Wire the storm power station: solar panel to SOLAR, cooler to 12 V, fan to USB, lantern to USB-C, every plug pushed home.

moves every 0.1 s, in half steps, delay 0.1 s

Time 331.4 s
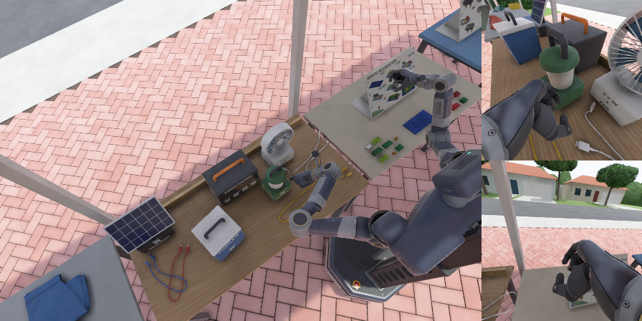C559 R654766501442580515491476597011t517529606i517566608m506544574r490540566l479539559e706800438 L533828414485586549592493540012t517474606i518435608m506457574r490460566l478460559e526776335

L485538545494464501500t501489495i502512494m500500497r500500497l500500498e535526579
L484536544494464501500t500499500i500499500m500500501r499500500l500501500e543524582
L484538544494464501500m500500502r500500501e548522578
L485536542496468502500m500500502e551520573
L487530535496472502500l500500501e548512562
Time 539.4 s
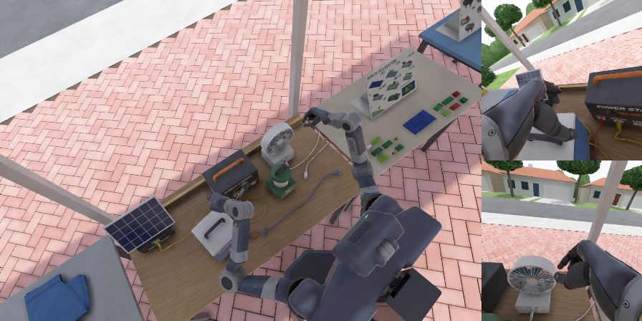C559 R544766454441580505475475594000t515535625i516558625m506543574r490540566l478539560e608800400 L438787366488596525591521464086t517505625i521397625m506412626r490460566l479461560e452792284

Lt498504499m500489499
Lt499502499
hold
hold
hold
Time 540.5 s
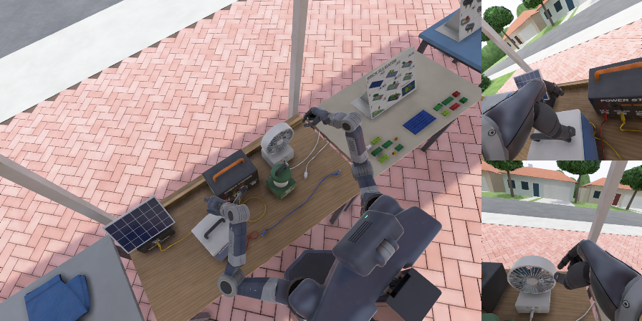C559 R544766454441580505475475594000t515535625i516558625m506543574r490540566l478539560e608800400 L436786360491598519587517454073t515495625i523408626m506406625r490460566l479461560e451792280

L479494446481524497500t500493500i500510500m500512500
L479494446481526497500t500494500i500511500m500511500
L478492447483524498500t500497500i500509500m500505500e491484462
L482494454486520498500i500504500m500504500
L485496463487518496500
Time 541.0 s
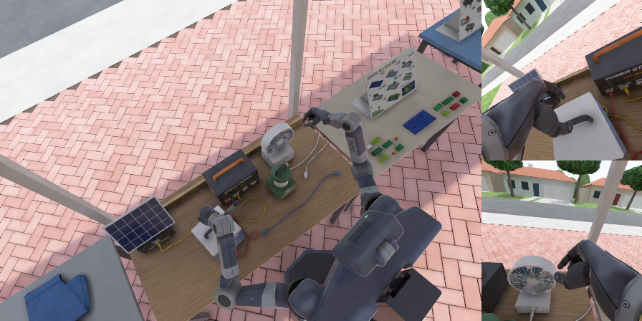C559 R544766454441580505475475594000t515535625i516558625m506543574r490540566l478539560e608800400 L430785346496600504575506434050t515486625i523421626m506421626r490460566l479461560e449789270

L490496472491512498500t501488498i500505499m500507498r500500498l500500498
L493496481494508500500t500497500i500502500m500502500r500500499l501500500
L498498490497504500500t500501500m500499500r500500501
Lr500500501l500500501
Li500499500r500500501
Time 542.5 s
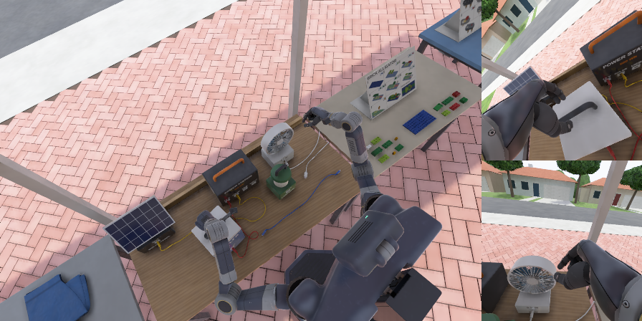C559 R544766454441580505475475594000t515535625i516558625m506543574r490540566l478539560e608800400 L428789340498600498569500428046t515484624i523423626m506423625r490460566l478461560e449791265

L500542497
L501536499e509518490
L501530499
L501524496
L501514496
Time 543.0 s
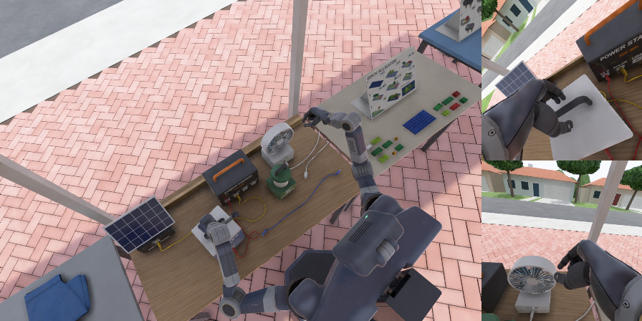C559 R544766454441580505475475594000t515535625i516558625m506543574r490540566l478539560e608800400 L428800340498600499569500428046t515484624i523423626m506423625r490460566l478461560e453799262

hold
hold
hold
Lt500495500i500505500m500505500
L501498499
Lt500495500i500505500m500505500
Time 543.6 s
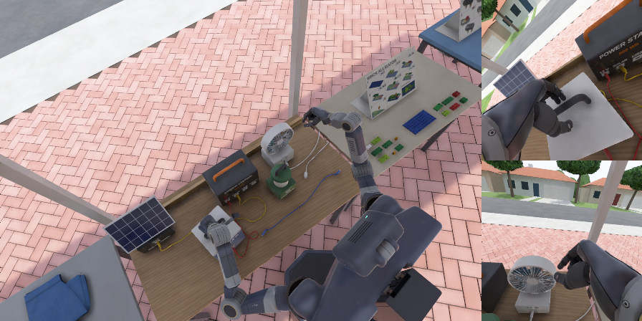C559 R544766454441580505475475594000t515535625i516558625m506543574r490540566l478539560e608800400 L428802340498600499569500428041t515482624i523425626m506425625r490460566l478461560e453800261

Lt500496500i500506500m500505500
Lt500496500i500506500m500505500
Lt500496500i500506500m500505500
Lt500496500i500506500m500505500
Lt500496500i500506500m500505500
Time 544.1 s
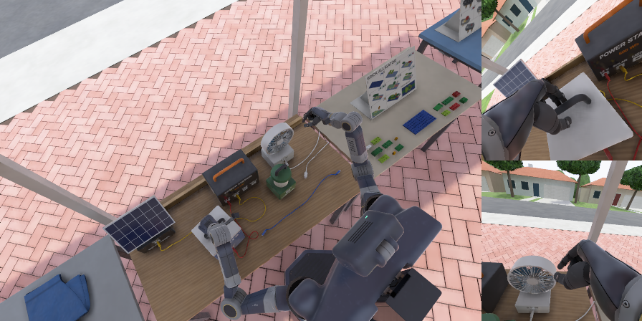C559 R544766454441580505475475594000t515535625i516558625m506543574r490540566l478539560e608800400 L428802340498600499569500428027t515475624i523434626m506433625r490460566l478461560e453800261

Lt500495500i500506500m500505500
Lt500495500i500506500m500505500
Lt500495500i500506500m500505500
Lt499495500i500506500m500505500
Lt499495500i500506500m500505500
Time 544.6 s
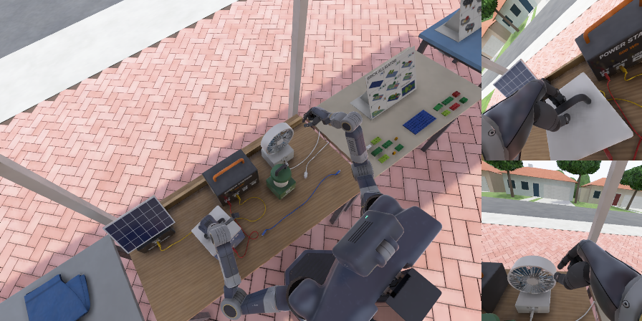C559 R544766454441580505475475594000t515535625i516558625m506543574r490540566l478539560e608800400 L428802340498600499569500428011t516468625i524443626m506441625r490460566l478461560e453800261

Lt500495500m500505500
Lt500495500i500501499m500505500
Lt500495500m500505500
Lt502484494i498511496m500506496r500500499l501500499
Lt504470485i495520492m499512491r500500497l501500497
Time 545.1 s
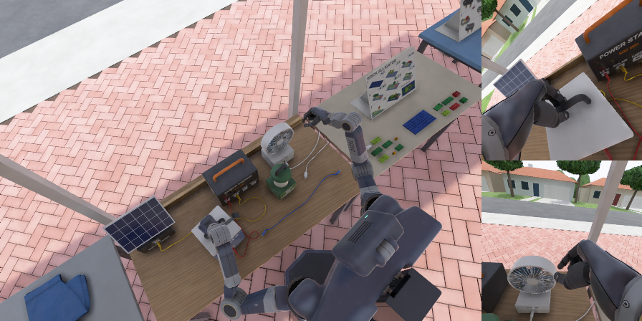C559 R544766454441580505475475594000t515535625i516558625m506543574r490540566l478539560e608800400 L428802340498600498569500428002t515463625i524445626m506447626r490460566l478461560e453800261

Lt506460475i493526488m498518487
L501496499500500500500t505462477i492524488m499516490r500500497l501500497
Lr500500497l501500498
Lm499513492l500500498
Lr500500497l500500498
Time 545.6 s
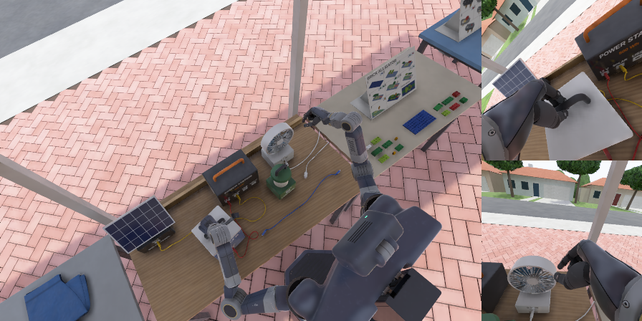C559 R544766454441580505475475594000t515535625i516558625m506543574r490540566l478539560e608800400 L428803340499600498569500428000t515460623i524448625m505451623r490460561l479461555e453800261

hold
Lr500499497l500499498
L501490499
L501482499
L501476499r500499498l500499498
L501470499t506462477m499515490
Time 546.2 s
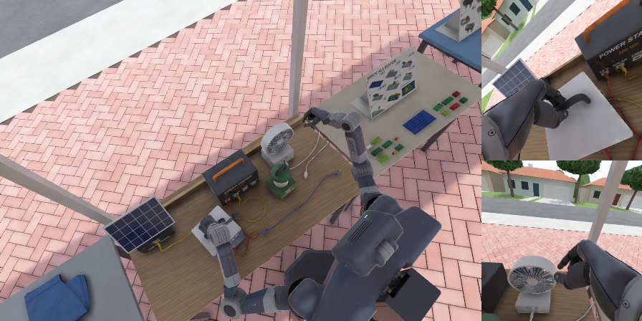C559 R543766454441580505475475594000t515535625i516558625m506543574r490540566l478539560e608800400 L428803340499600498569499428000t515460623i524448625m505450623r490459558l479460553e453800261

L497466494
L492466488r499499499l500499499
L489468482
L486472482
L485474481
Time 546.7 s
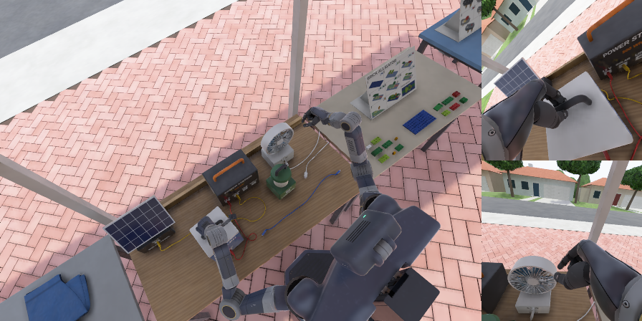C559 R543766454441580505475475594000t515535625i516558625m506543574r490540566l478539560e608800400 L425801338499600498569499428000t514460623i524448626m506449624r490458556l478458551e453799260

L486458482
L491462486
L497474492
L503490494499500501500
L504490498
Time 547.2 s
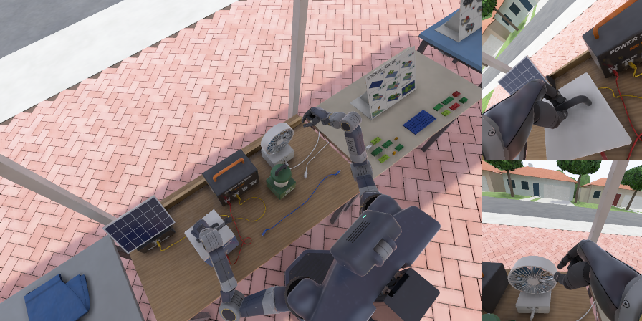C559 R543766453441580505475475594000t515535625i516558625m506543574r490540566l478539560e608800400 L421800334499600498569499428000t514460623i524448626m506449624r490458556l478458550e453798258

L506490500
L506488500
L506488500e500504494
L504492498e501506493
L503492497e503504497
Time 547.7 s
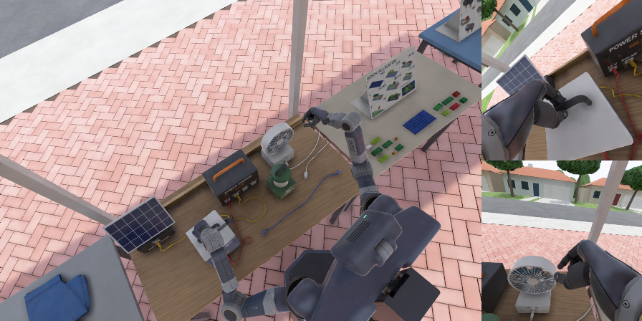C559 R544766453441580505475475594000t515535625i516558625m506543574r490540566l478539560e608800400 L422802334498600498569500428000t514460623i524448625m506450624r490458556l478458550e454800257

hold
hold
hold
hold
L499508499t503479491i496512495m499508495
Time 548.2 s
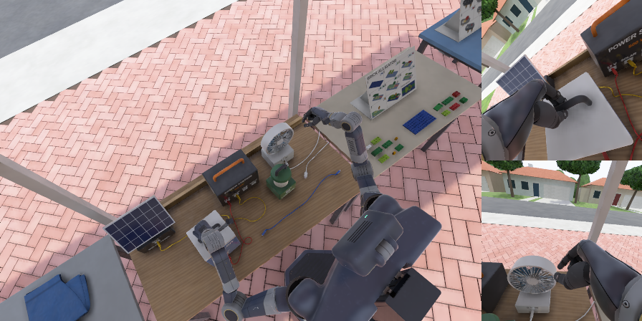C559 R544766454441580505475475594000t515535625i516558625m506543574r490540566l478539560e608800400 L422802334498600498569500428000t514460623i524448625m506450623r490458556l478458550e454801257

Lt500499500i500501500m500501500
Lt500501500i501497501m500498501
L496506499t500501500i501497500m501497500
Lt500501499i500496500m500496500
Lt500505499i500490500m500490500r500501502l500501501
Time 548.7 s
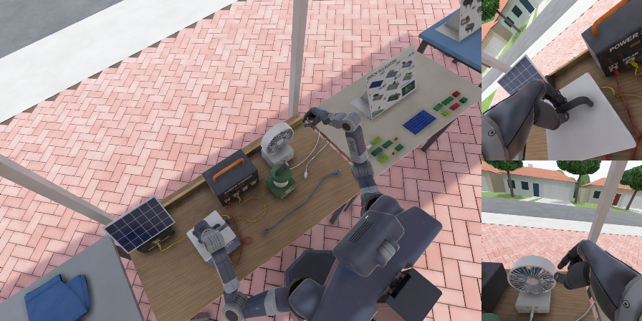C559 R544766454441580505475475594000t515535625i516558625m506543574r490540566l478539560e608800400 L421802334497600499569501428003t514466624i525446626m506448624r490458556l478458550e454801257

Lt500515499i500483500m500482501r500502506l501502505
Lt501519499i499484499m500483501r500501505l500501504
Lt501510501i499489500m500488501l501501506
Lt500502501r500500502
Lr500500502l501501504
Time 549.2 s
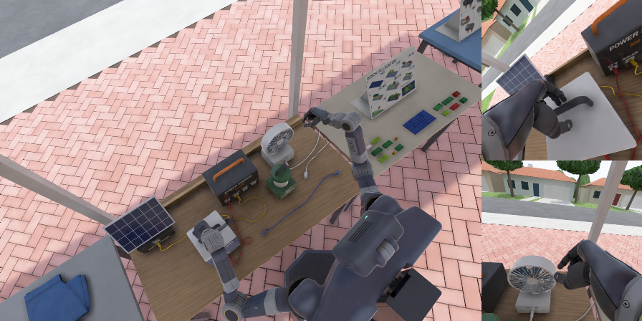C559 R544766454441580505475475594000t515535625i516558625m506543574r490540566l478539560e608800400 L421803334498600498569500428040t515482624i524427625m506428625r490459561l478460556e454801258

Lt500498500r500500502
Lr500500502
Lr500500502
Lr500500502
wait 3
L501490499
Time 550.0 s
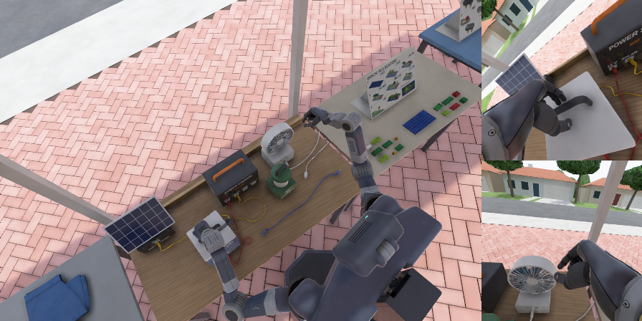C559 R544766454441580505475475594000t515535625i516558625m506543574r490540566l478539560e608800400 L421804334498600498569500428038t515480624i524426626m506427625r490460566l479461559e454801258

L501474499e489480501
L501462499
L503458497
L503456500
L501454499
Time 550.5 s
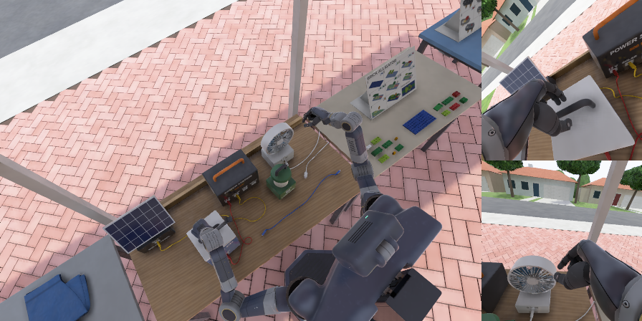C559 R544766454441580505475475594000t515535625i516558625m506543574r490540566l478539560e608800400 L422797334498600498569500428038t515480624i524426626m506427625r490460566l479461559e452796259

L503458500
L503466500
L501478499
L503490497
hold
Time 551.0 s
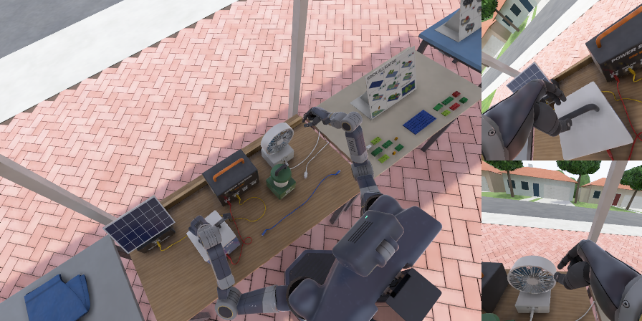C559 R544766454441580505475475594000t515535625i516558625m506543574r490540566l478539560e608800400 L422787335498600498569500428038t515480624i524426626m506427625r490460566l479461559e449790261

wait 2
Rt500499500i500503501
Rt500489502i499514503
Rt499472502i498531502
Rt500460499i499540498
Rt500464496i500533495
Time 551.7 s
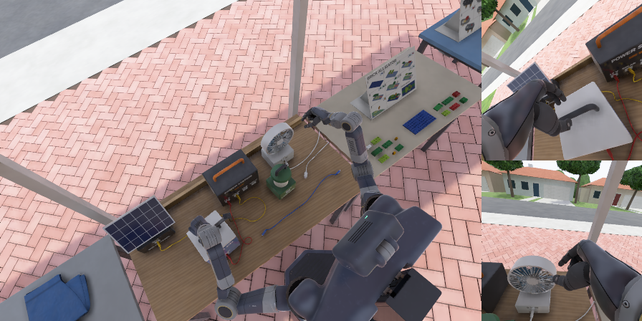C559 R544766454441580505475475594019t515524627i515573629m506544574r490540566l478539560e608800400 L422787335498600498569500428038t515480624i524426626m506427625r490460566l479461559e449790261

Rt501477496i501518496
hold
hold
hold
hold
R500516494504494496500t500508502i500487502 L497492497506498503500
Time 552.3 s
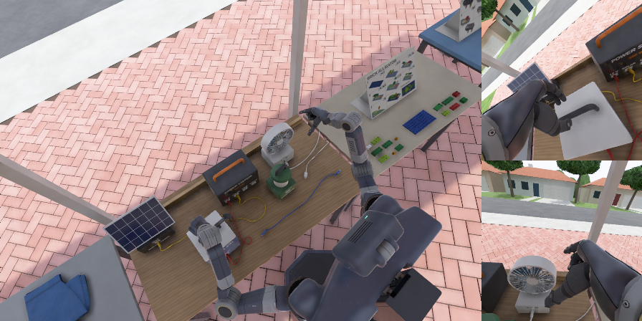C559 R544766454441580505475475594072t515487623i515605624m506544574r490540566l478539560e608800400 L422787335498600498569500428038t515480624i524426626m506427625r490460566l479461559e449790261

R497536489505488491500t500512502i500483500 L494486497513494504500
R494558486509484487500t500513501i500485497 L490480496519490506500
R493572483512478484500t500510498i500489488 L487474496523488507500
R495582482512474481500t500509493i501489484 L484470497529486507500e508514485
R496586480510472482500t500511486i501490487 L483466495530486506500
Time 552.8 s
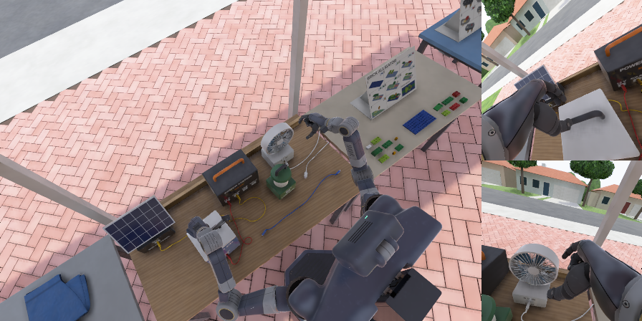C559 R542778451448585504461472588048t516502624i515585621m506544574r490540566l478539560e609807395 L419783335494599510574512433038t515480624i524426626m506427625r490460566l479461559e450792260

R496590480508470485500t500511484i501490493 L480466493531484501500
R499592480505468486500t501512488i501490498 L478466491532484497500
R502590480501468484500t501512494i501495500e511528473 L477466487532486494500
R505588480498468487500t501510498i500496500e512522478 L477466484532488488500
R509588481494468489500t500503499i501494498m500500499r500500499l501500499 L478468486529490483500
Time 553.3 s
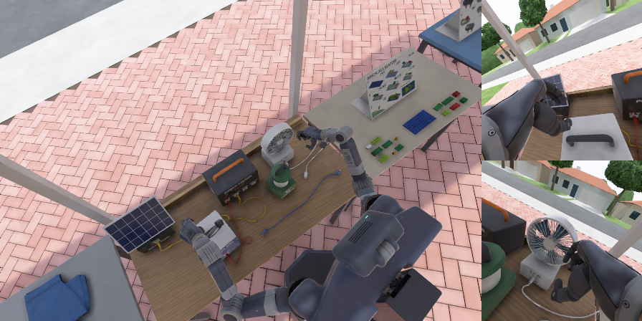C559 R542803446462592496434475571022t517520607i517569607m506543574r490540566l478539560e611818386 L413774334491592538582529451038t515480624i524426626m506427625r490460566l479461559e452797257

R510586480491468489500t500497500i500498500m499500500r499500500l501500500 L481470485526492483500
R513584480490468491500t500499500r499500500 L485476487521494486500
R516580479487468491500t500503500i500498500m500501500r500501500 L488484489515494489500
R517578481484468491500t501511497i502490496m501500497r500501498l500500498 L495488493510496492500
R517576481483470492500t500501500i500499500m501500500r501500500l500499500 L497492494507498495500
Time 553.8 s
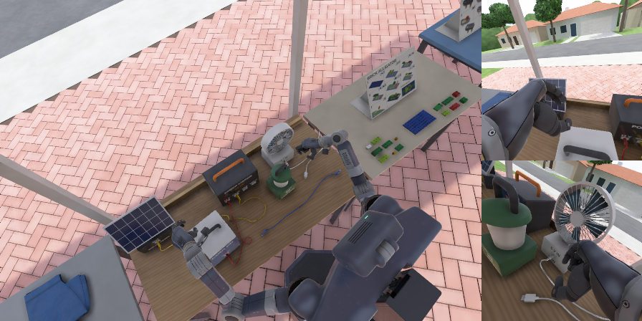C559 R545827440475594478414488549016t517524606i517566607m506544574r490540566l479539560e612822382 L408766332499582557589526463038t515480624i524426626m506427625r490460566l479461559e453798257

R516568479484474494500t500500501i499504502m500500501l500500501
R513558482487478494500r500500501l500500501 L501498499501500499500
R511542488491484495500i499504501
R507526493494490497500
R504512496496494499500
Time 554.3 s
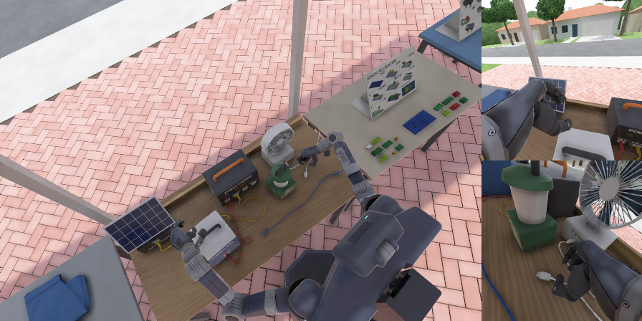C559 R549844435487591461404499529014t517527607i517567608m506544574r490540566l479539560e611821383 L408765331501580559590525465038t515480624i524426626m506427625r490460566l479461559e453798258

R503502497499498499500
hold
hold
R498514485500496500500
R496530472500490500500e502510486
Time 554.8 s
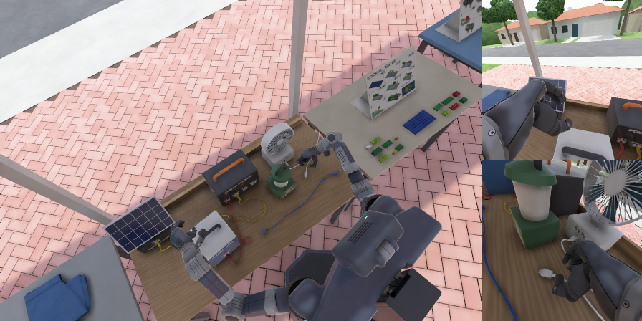C559 R550846434489591459404500526014t517527607i517568608m506544574r490540566l478539560e611821383 L408765331501581559590525465038t515480624i524426626m506427625r490460566l479461559e453798258

R496538469500488500500e502510486
R496538475501490501500
R498536482
R498528490500498500500
R500524494 L501498499
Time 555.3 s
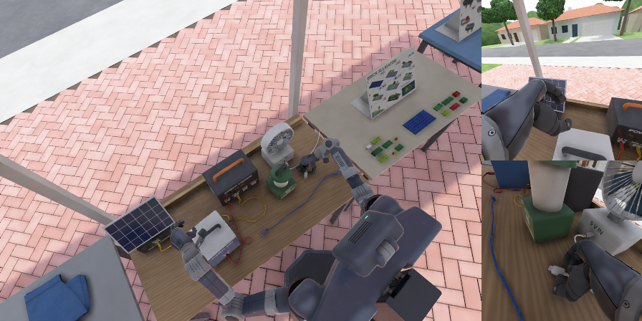C559 R548856428492591459402499518014t517527607i517568608m506544574r490540566l478539560e611824379 L408765331501581559590525465038t515480624i524426626m506427625r490460566l479461559e453798258

R501520496
R503512497
hold
R501508499
Rt500499501
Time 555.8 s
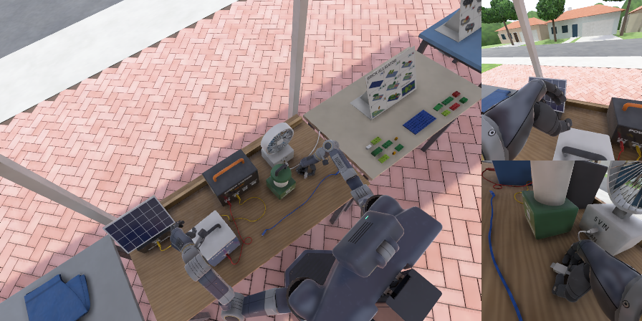C559 R548859427492591459402500518014t517527606i517568608m506544574r490540566l478539560e610825378 L408765331501580559590525465038t515480624i524426626m506427625r490460566l479461559e453798258

hold
Rt500504501i501496500
Ri501495500
hold
Ri500495500
R500506497500500500500i500496500
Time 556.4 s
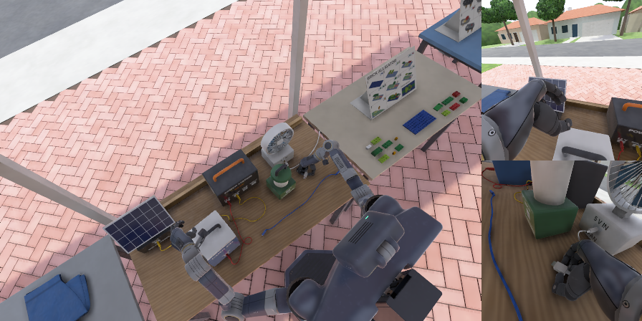C559 R549859427492591459402500518009t518529606i518563607m506544574r490540566l478539560e610825378 L408765331501580559590525465038t515480624i524426626m506427625r490460566l479461559e453798258

Rt499498500i500496500
Rt499500500i500499500
Rt499503499i500498499m500500498r500500498l500500498
Rm500500497r500500497l501500497
Rt499504499i500497499m500500497
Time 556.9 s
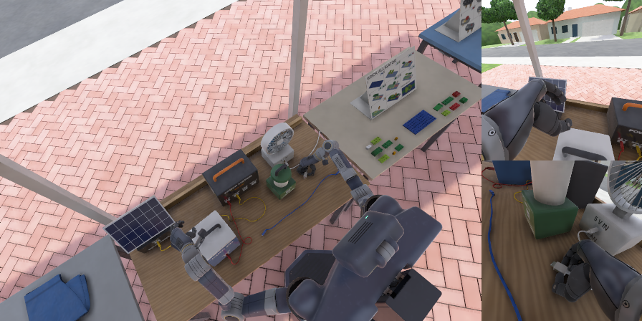C559 R548859427492591459402500518007t519530606i518561607m506544573r490540565l478539559e610825378 L408765331501580559590525465038t515480624i524426626m506427625r490460566l479461559e453798258

Rm500500497r500500497l501501497
Rm500500497r500500497
hold
Rm500500497r500500497l500500498
Rt500503499i501495498m500500497r500501498
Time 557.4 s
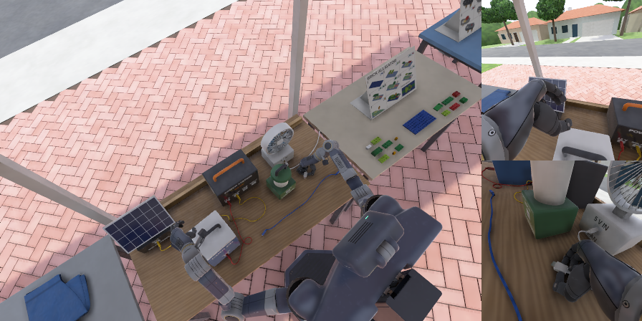C559 R548859427492591459402500518006t518532606i518561607m506544568r490540561l479540555e610825378 L408765331501580559590525465038t515480624i524426626m506427625r490460566l479461559e453798258

R501500499t500508497i502490496l500501498
R501492499t501512494i503486493m500500498r500501499
R500484497t501512494m500501498r500501498l500501499
R501476499t501509496i501488494m500501498l500501498
R503464497t501505498i499492496m500501498r499501498
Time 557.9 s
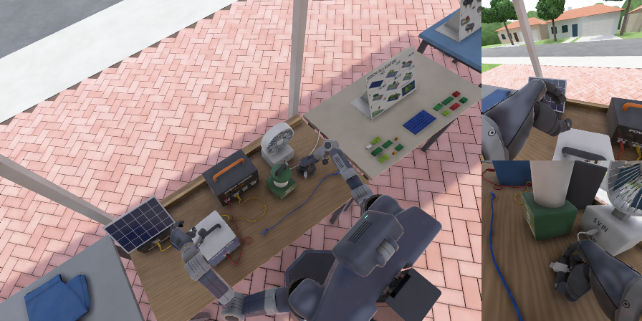C559 R548857427493591459402500518005t517532605i521560608m506545565r490542558l478541552e610825378 L408765332501581559590524465038t515480624i524426626m506427625r490460566l479461559e453798258

R501456499
R501460499r499501499
R501468499r500501499
R501482499
R501494499
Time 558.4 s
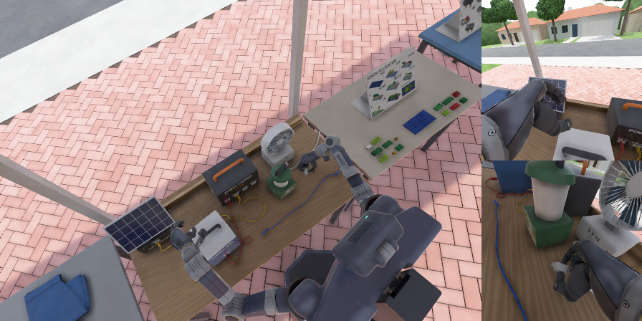C559 R548848427492591459402500518006t518532606i519561608m506545563r490543556l478542551e611823380 L408765331501581559590525465038t515480624i524426626m506427625r490460566l479461559e453798258

hold
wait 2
R507492495501506499500
R512486492503512497500
R519480488505520494500
R526476483508526494500
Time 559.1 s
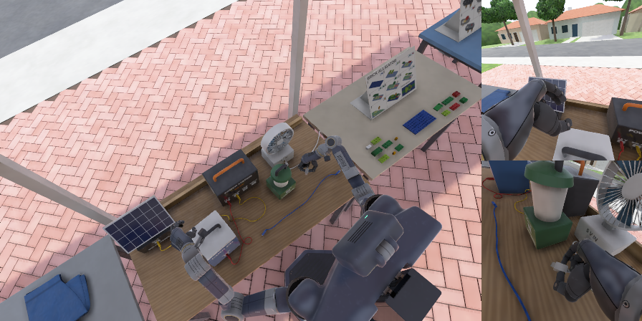C559 R549846426492591460403501522006t518532606i519561608m506545563r490543556l478542551e611824378 L408765331501581559590525465038t515480624i524426626m506427625r490460566l479461559e453798258

R529472480510530492500t501506498i501491496
R529468480508530491500t501507497i501490494e515518465
R529468480508532491500t502509496i502488493e514514470
R530470481508532491500t502510495i503487492
R532470480508530491500t502512495i503486492
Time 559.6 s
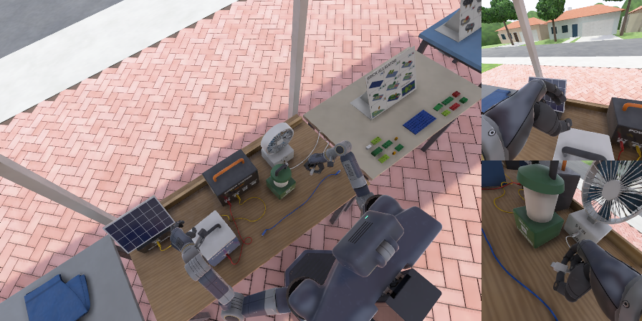C559 R557839422489595471413505549006t518532606i518560608m506545563r490543556l478542551e615830368 L408765331501581559590525465038t515480624i524426626m506427625r490460566l479461559e453798258

R529470480508530491500t502513494i503485491
R523474483507526493500
R521480486505520494500
R515486492504514496500
R508492494501508499500t502511495i503487492
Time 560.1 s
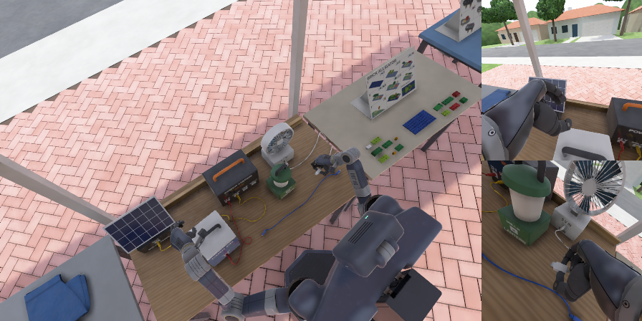C559 R564832418489597480429506570005t519532606i518560608m506545563r490543556l478542551e615833362 L408765331501581559590525465038t515480624i524426626m506427625r490460566l479461559e453798258

R504496496t501507497i502491495m500500499
Rt500505498i501492496
R501498499501500499500
R501500499t501505498
R501500499500500500500
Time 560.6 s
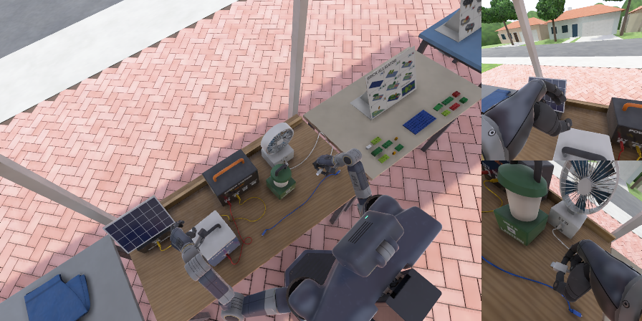C559 R565831417490598482432506573006t518532606i518560608m506545562r490543556l478542551e615833361 L408765331501581559590525465038t515480624i524426626m506427625r490460566l479461559e453798258

hold
hold
hold
B500503500
B500511498
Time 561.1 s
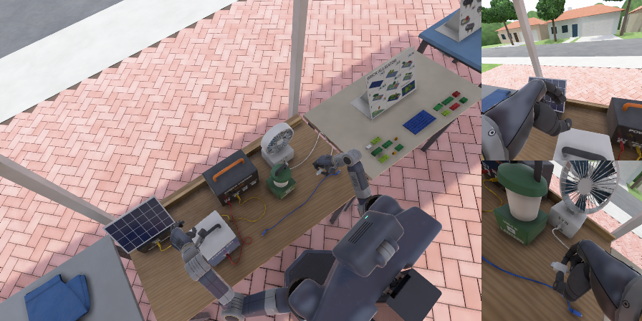C559 R565831417490598482432506573006t519532606i518560608m506545562r490543556l478542551e615833361 L408765331501581559590525465038t515480624i524426626m506427625r490460566l479461559e453798258

B500523495
B500534492
B500545491
B501553489
B501558488
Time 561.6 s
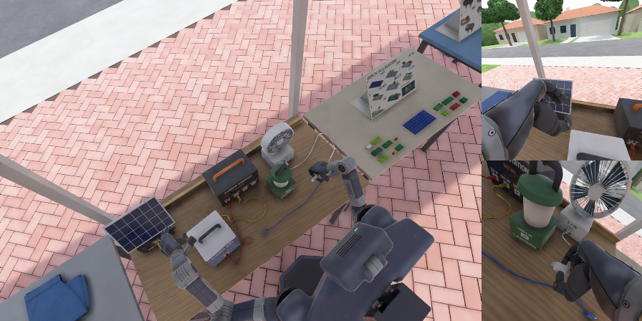C559 R555831406489598482433506574006t519532606i518560608m506545562r490543556l478542551e606833351 L396765324503581559589525463038t515480624i524426626m506427625r490460566l479461559e441798250

B501561487
B500563487
B500562487
B501558488
B501552489
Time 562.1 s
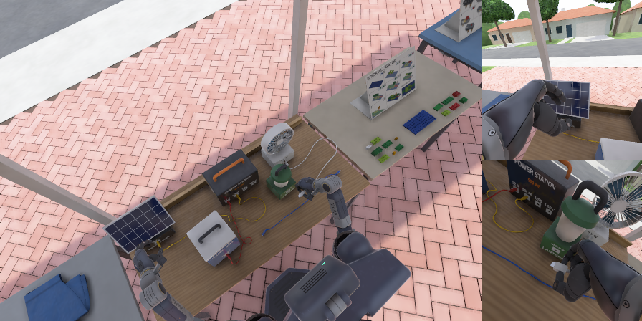C559 R535831385488598483437506578006t519532606i518560608m506545562r490543556l478542551e584833327 L373765311506580559587525458038t515480624i524426626m506427625r490460566l479461559e415798235

B500544491
B500534493
B500523495
B500511497
hold
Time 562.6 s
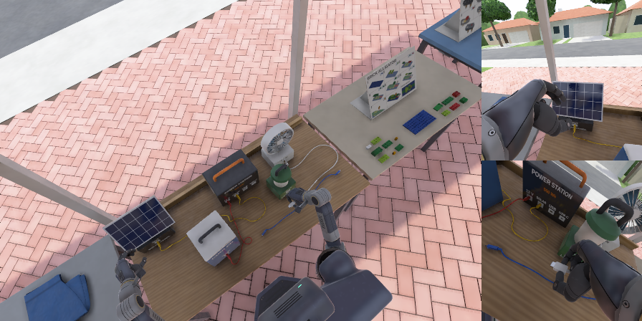C559 R523831373488598483440506579006t519532606i518560608m506545562r490543556l478542551e569833313 L358766303508580559586524456038t515480624i524426626m506427625r490460566l479461559e396798226

hold
hold
hold
hold
hold
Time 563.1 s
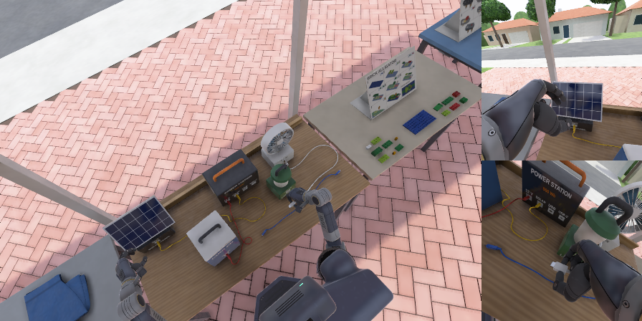C559 R524831373488598483440506579006t519532606i518560608m506545562r490543556l478542551e568833312 L359765304507581559586525456038t515480624i524426626m506427625r490460566l479461559e396798226

hold
hold
R497498500500506500500
R490496500500514500500
R482494497500522500500t500505499i502491495
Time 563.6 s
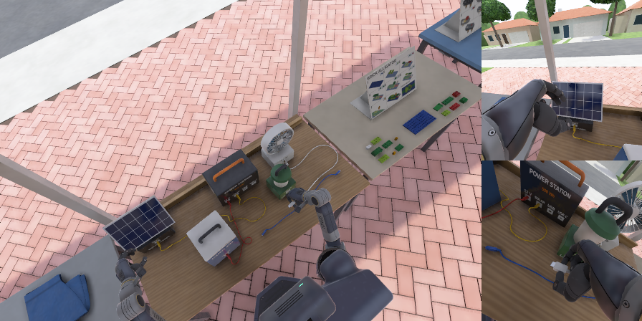C559 R523831373487598483442507581006t519532606i518560608m506545562r490543556l478542551e568833312 L359765304507581559586525456038t515480624i524426626m506427625r490460566l479461559e396798226

R478494499502528501500
R474492501502532501500
R473492500499536502500
R470494500499536502500
R470496500502536501500t501507497
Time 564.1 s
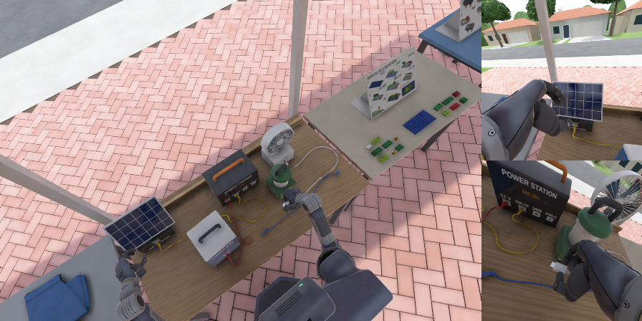C559 R516829374482598487468507595006t518531607i518560608m506545562r490543556l478542551e564834312 L359765304507581559586525456038t515480624i524426626m506427625r490460566l479461559e396798226

R469498502502536501500t500506497i501492495
R468500504500536503500t501507497
R465504504502534504500t501506498
R465508504504534505500
R464512506502536507500
